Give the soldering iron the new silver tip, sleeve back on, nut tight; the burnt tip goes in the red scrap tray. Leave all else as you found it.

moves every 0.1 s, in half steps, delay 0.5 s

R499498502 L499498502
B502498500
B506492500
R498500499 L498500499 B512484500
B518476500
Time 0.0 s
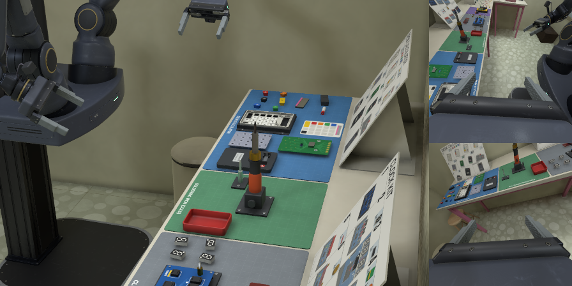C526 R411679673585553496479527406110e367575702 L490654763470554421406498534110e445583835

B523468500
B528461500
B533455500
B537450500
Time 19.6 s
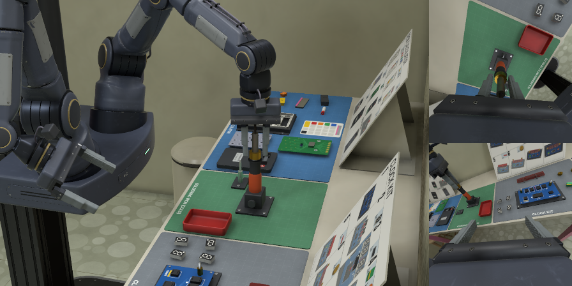C526 R443679577585553496479527406110e399575607 L523682620500600500400500510033e475597676

L498500503500616500500
L500500503500616500500
L499498502500616500500
L499498502500616500500
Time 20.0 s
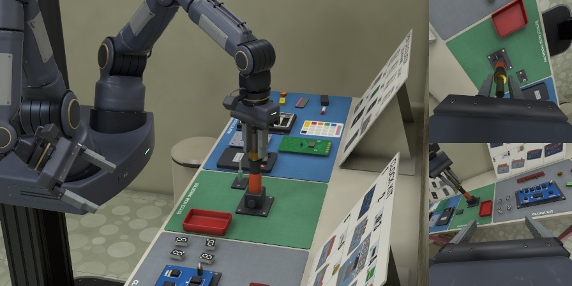C526 R443679577585553496479527406110e399575607 L523682620500600500438500579033e479598680

L498498503500616500500
L499500504500616500500
L499498502500618500500
L499498502500614500500
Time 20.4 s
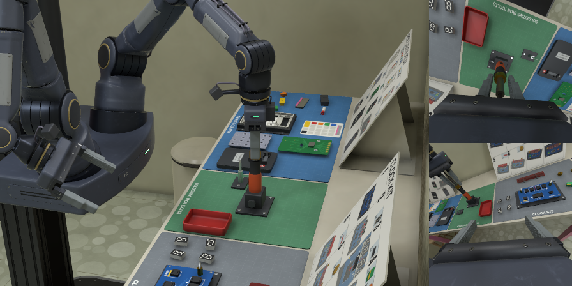C526 R443679577585553496479527406110e399575607 L523682620500600500527500596033e485599685

L499498502500616500500
L498500503500616500500
L499500502500618500500
L499498502500616500500e527520514
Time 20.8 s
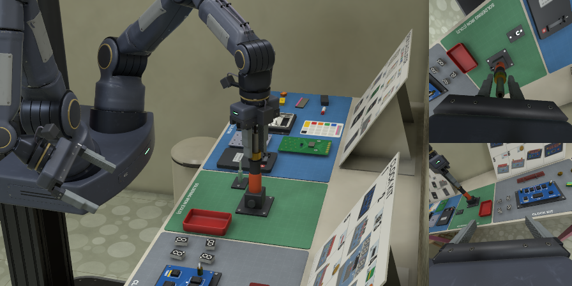C526 R443679577585553496479527406110e399575607 L523682620500600500584500554033e489600687

L499498502500614500500
L498498503500616500500
L498500503500618500500
L499498502500614500500
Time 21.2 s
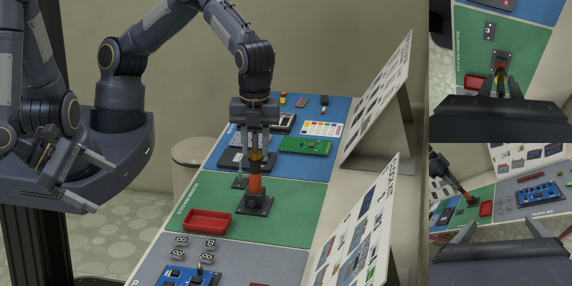C526 R443679577585553496479527406110e399575607 L523682620500600500596500473033e493603690

L499498502500614500500
L499498502500612500466
L499500502498594499500
L499498502498570499500
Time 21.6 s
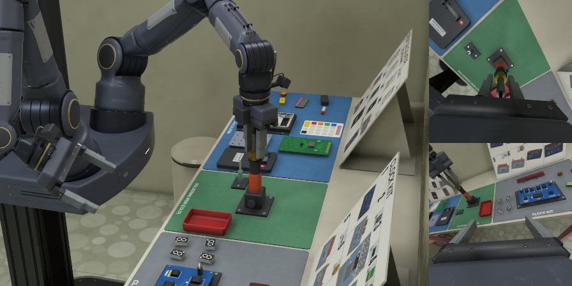C526 R443679577585553496479527406110e399575607 L523682620500600500544500410033e498607693

L499498504500540500500
L498498503500510500500
L498498503500478500500
L499498502500450500500
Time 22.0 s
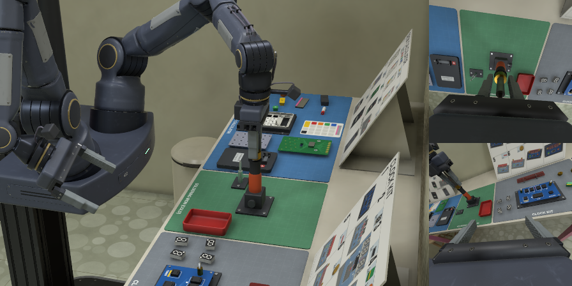C526 R443679577585553496479527406110e399575607 L523682620500600500460500408027e502611694

L499498502500418500500
L499498502500396500500e489490495
L498498503500386500500
L498498503500386500500
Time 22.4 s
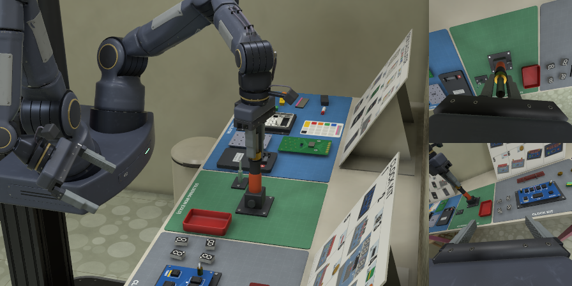C526 R443679577585553496479527406110e399575607 L523682620500600500450500413026e502611695

L498498503500386500500
L498498503500384500500
L498498503500386500500
L498498503500382500500
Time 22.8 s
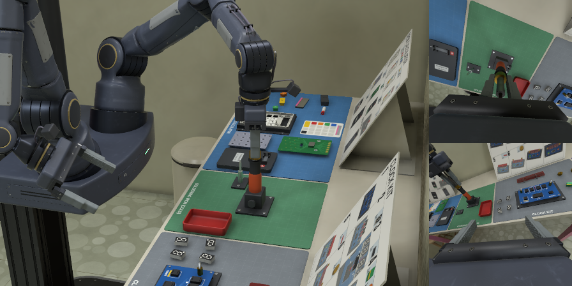C526 R443679577585553496479527406110e399575607 L523682620500600500517500401026e500608694

L498498503500384500500
L498498503500382500500
L498498503500386500500
L498498503500384500500
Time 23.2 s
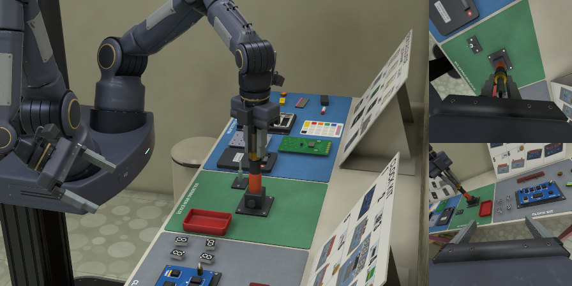C526 R443679577585553496479527406110e399575607 L523682620500600500577500437026e497606692

L498498503500386500500
L498498503500384500500
L498498503500382500500
L498498503500384500500e483494486
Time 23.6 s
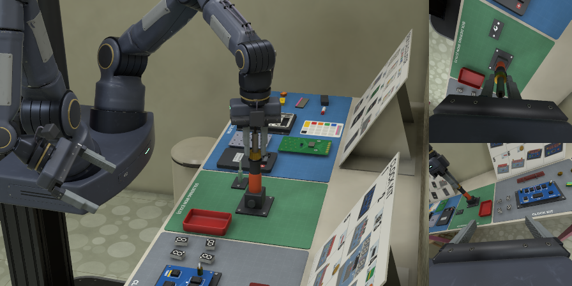C526 R443679577585553496479527406110e399575607 L523682620500600500597500526026e491602689

L498498503500386500500
L498498503500384500500
L498498503500384500500
L498498503500382500500
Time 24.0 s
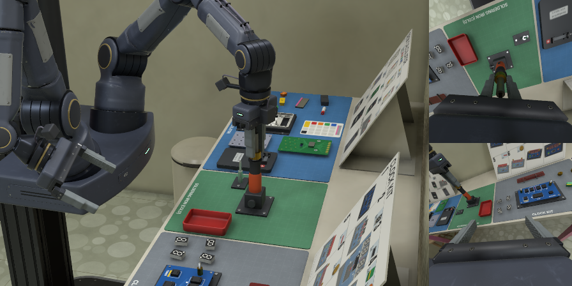C526 R443679577585553496479527406110e399575607 L523682620500600500546500589026e486599685

L498498503500382500500
L498498503500384500500
L498498503500384500500
L498498503500388500510
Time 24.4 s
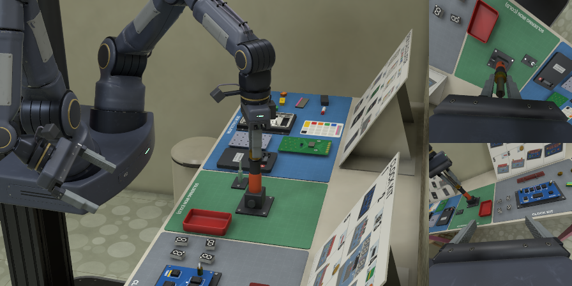C526 R443679577585553496479527406110e399575607 L523682620500600500466500594026e482598682

L498498503500406500508
L498498503500428500500
L498498503500462500500
hold
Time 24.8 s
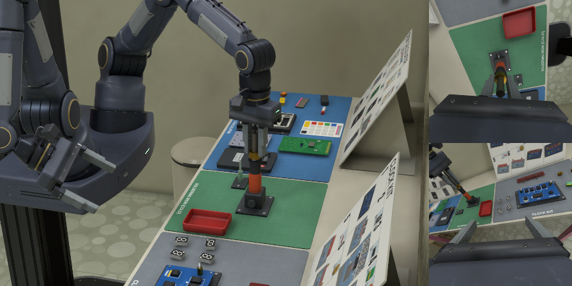C526 R443679577585553496479527406110e399575607 L523682620500600500412500547026e478597679

hold
hold
hold
hold
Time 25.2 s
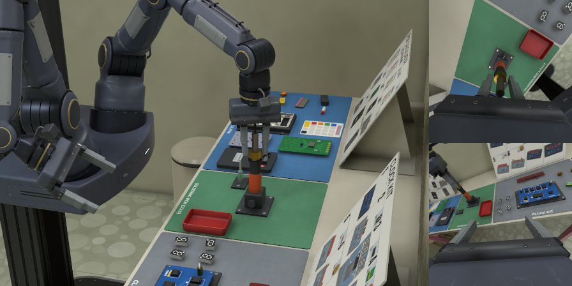C526 R443679577585553496479527406110e399575607 L523682620500600500401500486034e473597676

L499500502500524500500
L499500502500552500500
L500498503500582500500
L500498503500604500500
L499498502500614500500
L499498502500614500500
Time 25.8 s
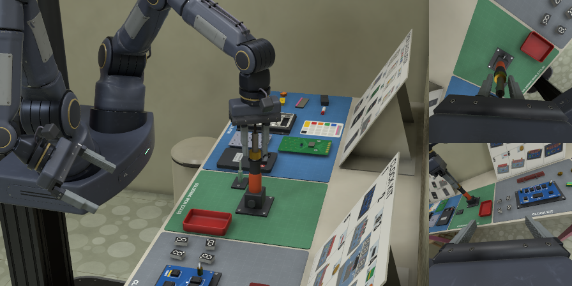C526 R443679577585553496479527406110e399575607 L523682620500600500401500485034e473597675

L498498503500614500500
L498498503500616500500
L499498502500616500500
L500498503500616500500
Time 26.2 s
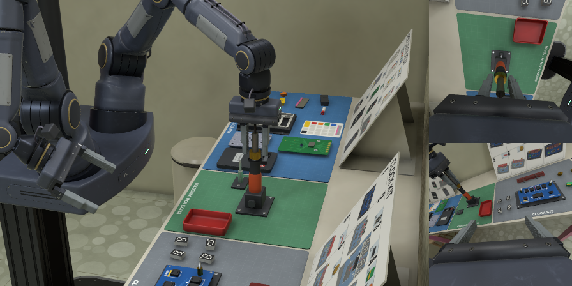C526 R443679577585553496479527406110e399575607 L523682620500600500408500538034e477597678

L499498502499616502500
L498500503500614500500
L498500503500616500500
L498498503500616500500e529514518
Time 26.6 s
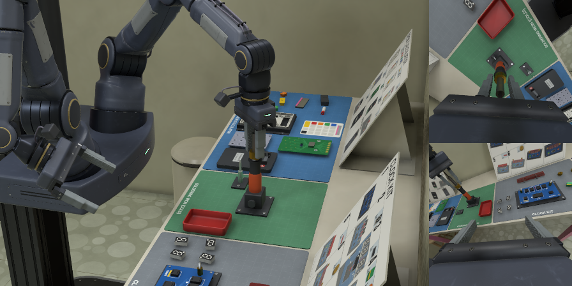C526 R443679577585553496479527406110e399575607 L523682620501600500476500597034e483598683

L499498502500616500500
L499500502500616500500
L499498502500616500500
L500498503500616500500
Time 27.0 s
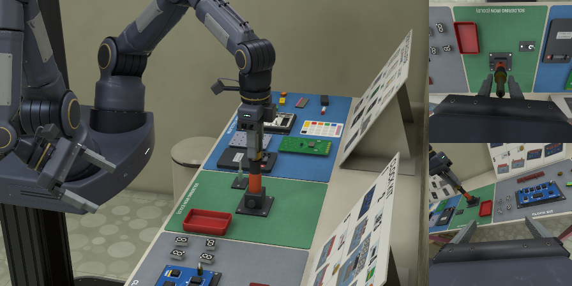C526 R443679577585553496479527406110e399575607 L523682620500600500546500589034e487599686

L500498503500616500500
L498500503500616500500
L499500502498614499500
L499498502498614499500
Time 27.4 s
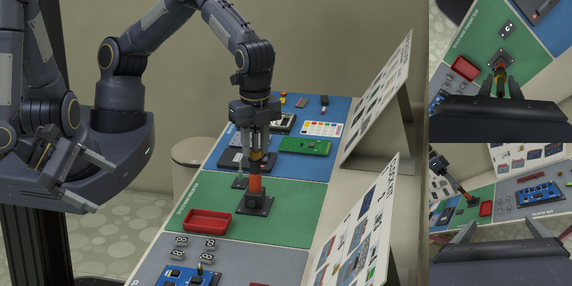C526 R443679577585553496479527406110e399575607 L523682620500600500597500525034e492602689

L498498503500616500500
L498498503500616500500
L499500502500614500500
L499500502500610500466
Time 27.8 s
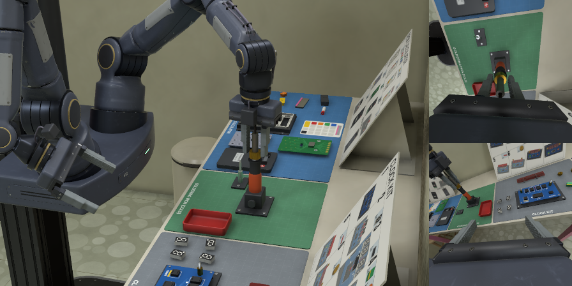C526 R443679577585553496479527406110e399575607 L523682620500600500577500437034e497606692

L499498502500594500500e517520507
L499498502498572499500
L500498503498538499500
L499498502500510500500
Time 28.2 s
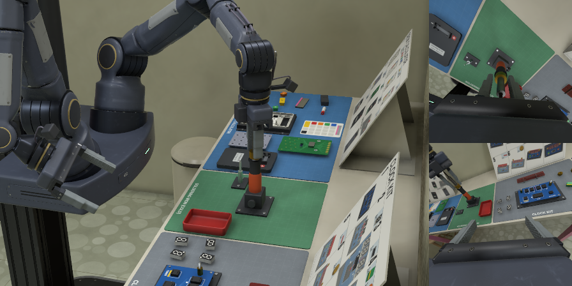C526 R443679577585553496479527406110e399575607 L523682620500600500505500400034e501609694

L498498503500476500500
L498498503500450500500
L498498503500420500500
L498498503500396500500
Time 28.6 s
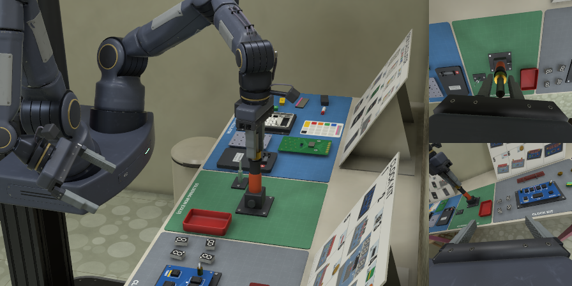C526 R443679577585553496479527406110e399575607 L523682620500600500450500413030e503612695

L498498503500388500500
L498498503500384500500
L498498503500384500500
L499498502500382500500
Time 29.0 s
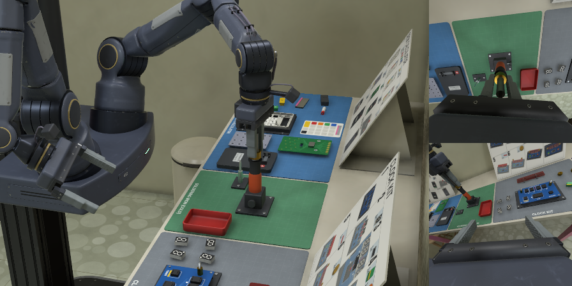C526 R443679577585553496479527406110e399575607 L523682620500600500460500408026e502611695

L499498502500384500500
L499498502500382500500e485490490
L499498502500384500500
L499498502500384500500
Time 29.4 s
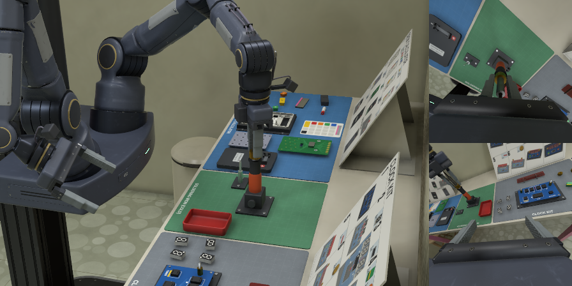C526 R443679577585553496479527406110e399575607 L523682620500600500535500406026e499607693

L499498502500386500500
L499498502500384500500
L499498502500382500500
L499498502500386500500
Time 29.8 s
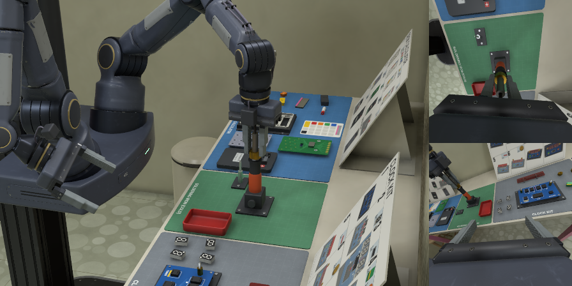C526 R443679577585553496479527406110e399575607 L523682620500600500597500474026e494604690

L499498502500386500500
L499498502498384499500
L499498502498382499500
L500498503500384500500
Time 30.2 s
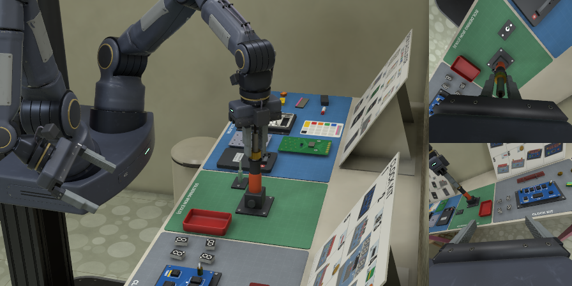C526 R443679577585553496479527406110e399575607 L523682620500600500584500554026e489601687

L500498503500382500500
L500498503500386500500
L500498503500384500500
L499498504500382500500
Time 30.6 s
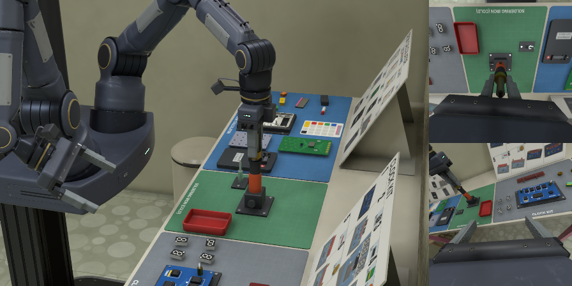C526 R443679577585553496479527406110e399575607 L523682620500600500527500596026e486599685

L499498504501382498500
L499498504501388498510
L499498504500406500508e485500487
L499498504500428500500
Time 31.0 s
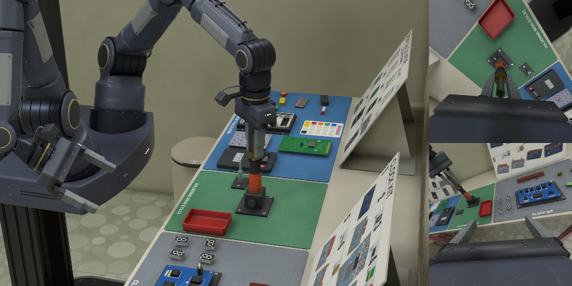C526 R443679577585553496479527406110e399575607 L523682620500600500447500585026e481598681

L499498504500460500500
hold
hold
hold
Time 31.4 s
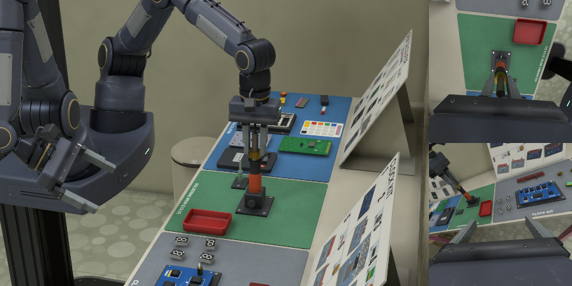C526 R443679577585553496479527406110e399575607 L523682620500600500400500510026e475597677

L497500500
hold
hold
hold
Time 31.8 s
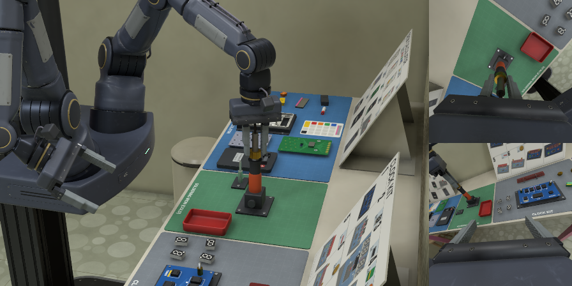C526 R443679577585553496479527406110e399575607 L523682620500600500401500485034e474597676

L499498502500524500500
L499498502500552500500
L500498503500582500500
L498498503500604500500
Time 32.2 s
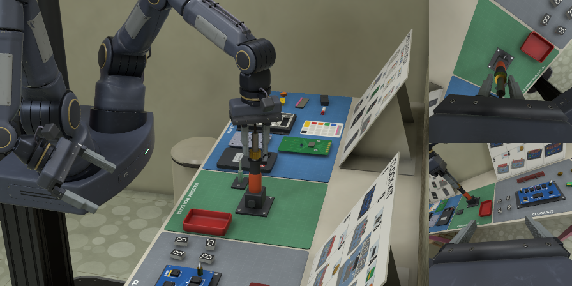C526 R443679577585553496479527406110e399575607 L523682620500600500401500485034e474597676

L498498503500616500500
L499498502500614500500
L500498503500618500500
L500498503500616500500
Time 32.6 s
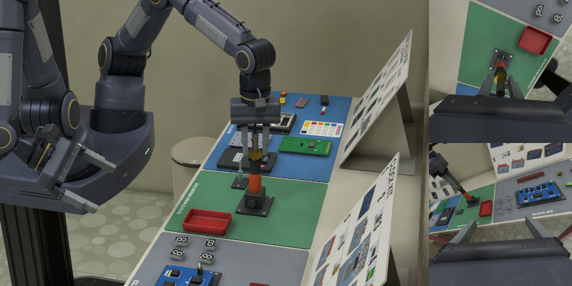C526 R443679577585553496479527406110e399575607 L523682620500600500400500509034e475597677

L498498503500616500500
L496498502500616500500
L498500503500618500500
L499500502500616500500
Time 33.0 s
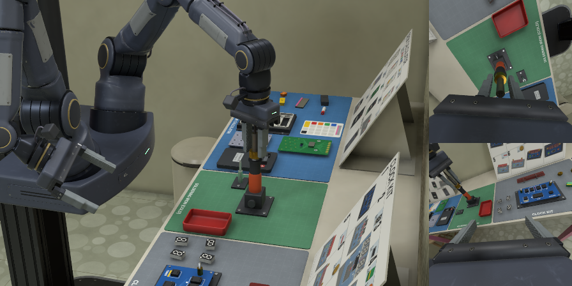C526 R443679577585553496479527406110e399575607 L523682620500600500438500578034e480598680

L499498502500616500500
L499498502500614500500
L499500502500614500500
L499500502500614500500
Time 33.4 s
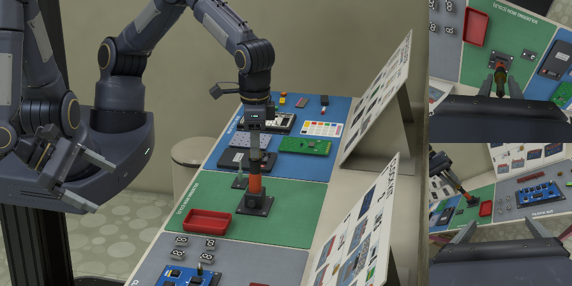C526 R443679577585553496479527406110e399575607 L523682620500600500528500596034e486599685

L499498504500618500500e527516517
L498498503500618500500
L499498502500616500500
L499498502500614500500
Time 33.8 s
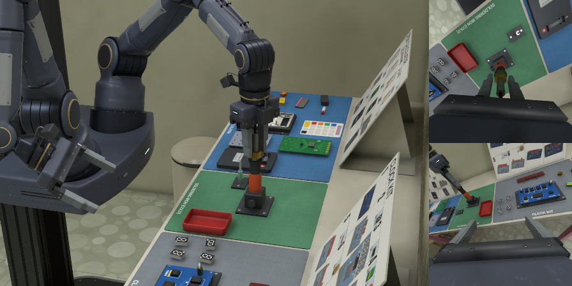C526 R443679577585553496479527406110e399575607 L523682620500600500584500554034e489600687

L500498503500616500500
L498500503500614500500
L498500503500616500500
L499498502500616500500
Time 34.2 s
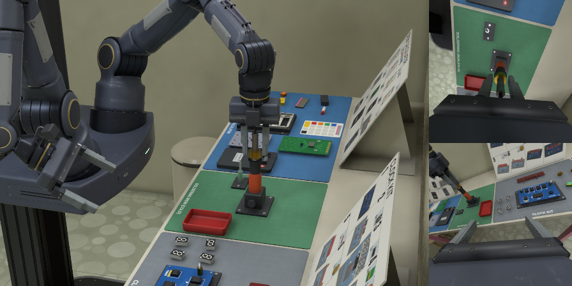C526 R443679577585553496479527406110e399575607 L523682620500600500596500473034e494603691

L499498502500618500500
L499498502500612500466
L499500502498596499500e518518510
L499498502498570499500
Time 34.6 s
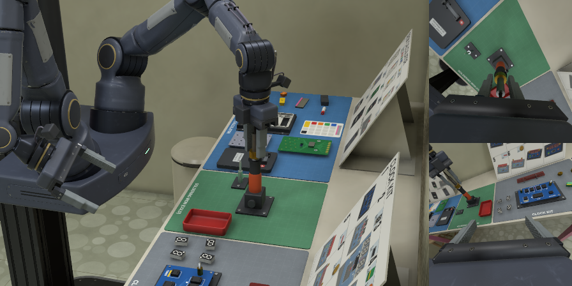C526 R443679577585553496479527406110e399575607 L523682620500600500546500411034e498607693

L499498504500538500500
L498498503500510500500
L498498503500476500500
L498498503500448500500
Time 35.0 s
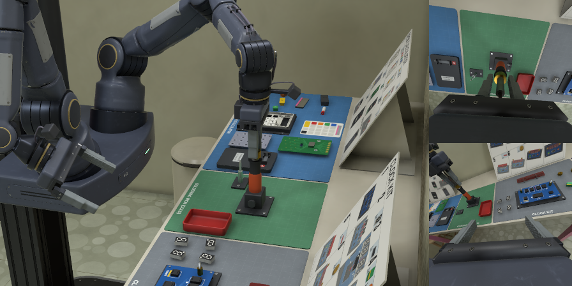C526 R443679577585553496479527406110e399575607 L523682620500600500460500409034e502611695

L498498503500418500500
L498498503500396500500
L499498502500388500500
L499498502500382500500
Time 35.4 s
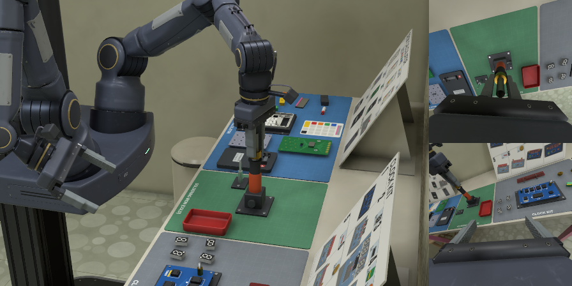C526 R443679577585553496479527406110e399575607 L523682620500600500447500415026e503612695

L499498502500386500500
L499498502500384500500
L499498502498384499500e486488492
L499498502498384499500
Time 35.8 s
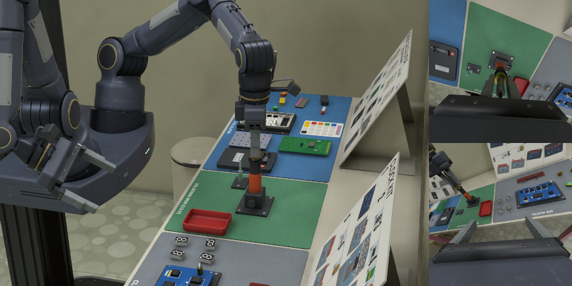C526 R443679577585553496479527406110e399575607 L523682620500600500506500400026e501609694

L499498502500382500500
L499498502500386500500
L499498502498384499500
L499498502498386499500
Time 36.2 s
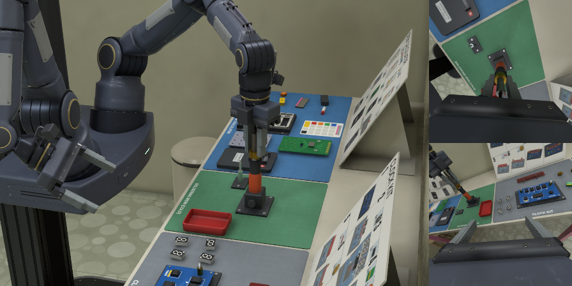C526 R443679577585553496479527406110e399575607 L523682620500600500583500445026e496605691

L499498502500384500500
L499498502500382500500
L499496502500384500500
L499496502500386500500
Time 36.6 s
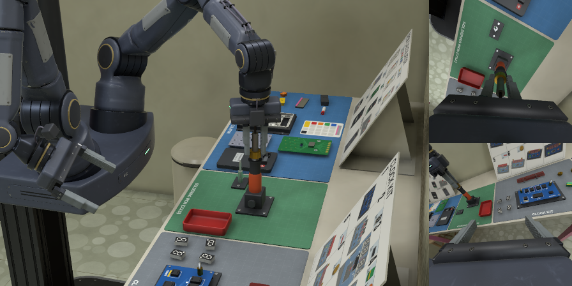C526 R443679577585553496479527406110e399575607 L523682620500600500599500515026e493603690

L499496502500384500500
L499496502500382500500
L499496502501384498500
L499496502501384498500
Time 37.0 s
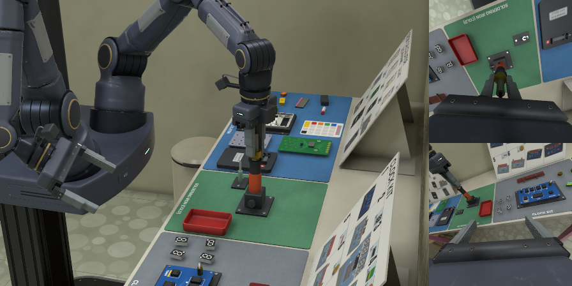C526 R443679577585553496479527406110e399575607 L523682620500600500547500588026e487600686

L499496502500384500500
L499498504500382500500
L499498504498382499500e480496486
L498498503500388500500
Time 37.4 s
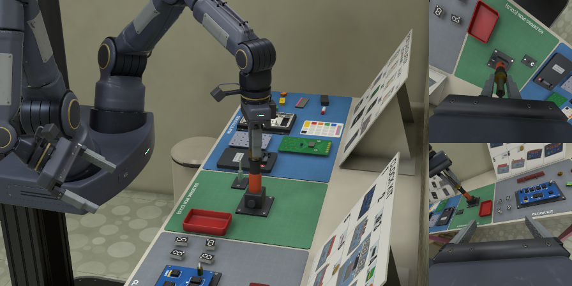C526 R443679577585553496479527406110e399575607 L523681620500600500475500597026e483598683

L499498502500404500500
L499498502500432500500
L500498503501462498500
hold
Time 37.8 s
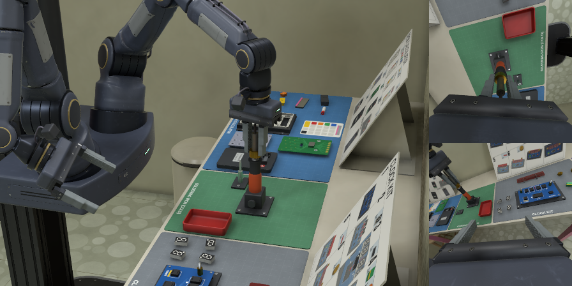C526 R443679577585553496479527406110e399575607 L523681620500600500412500547026e478598679

L498500503500498500500
L498498503
L498498503498500499510
L499498502500500500506
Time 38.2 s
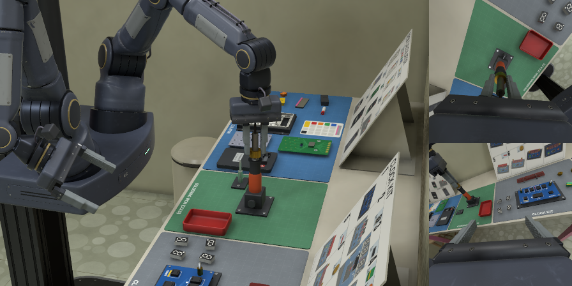C526 R443679577585553496479527406110e399575607 L523681620500600500401500487026e475597676

hold
hold
hold
hold
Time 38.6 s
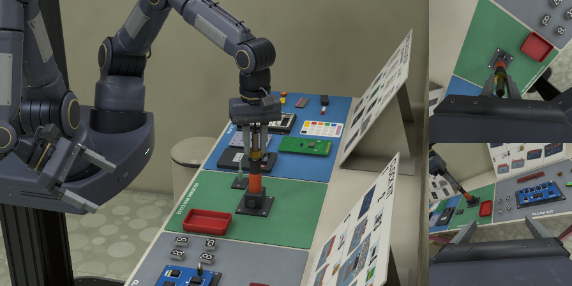C526 R443679577585553496479527406110e399575607 L523681620500600500401500485026e474597676

hold
hold
hold
L499494504
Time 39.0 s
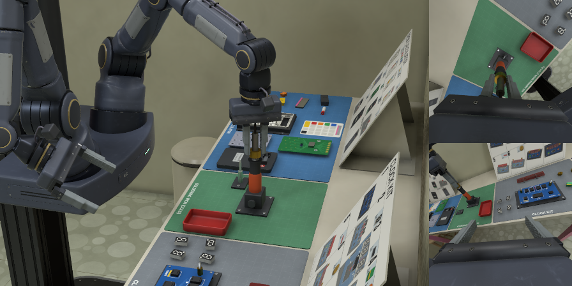C526 R443679577585553496479527406110e399575607 L523681620500600500401500485026e474597676

L499488504
L499486502
L499488502
L499492502
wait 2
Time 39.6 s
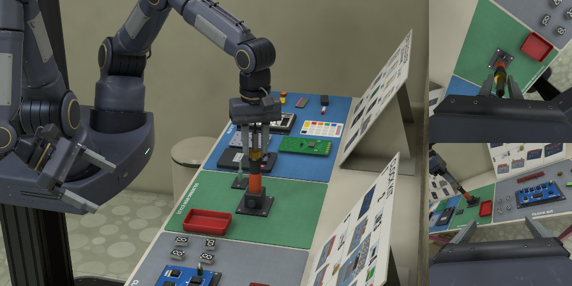C526 R443679577585553496479527406110e399575607 L523681620500600500401500485032e474597676

L498500503498500499468
hold
hold
hold
